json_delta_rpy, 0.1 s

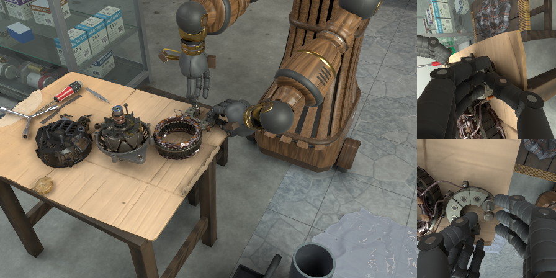R 495 -194 562, 0 0 -100, -95 -30 0, 23, tips 0 -20 145, 23 18 147, 0 20 147, -23 18 146. L 513 -112 525, -30 -79 -54, 20 50 -84, 0, tips 0 7 144, 23 -4 146, 0 -8 147, -23 -8 147. Camera 1271 288 1242, -64 -37 -68, -48 88 -2

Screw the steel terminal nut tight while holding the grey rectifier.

{"right": {"position": {"x": -0.5, "y": 0.3, "z": 0.3}, "rotation": {"roll": 0.0, "pitch": 0.0, "yaw": 10.6}, "grip": 0.17, "middle": {"middle_x": 0.0, "middle_y": -1.2, "middle_z": 0.6}}}
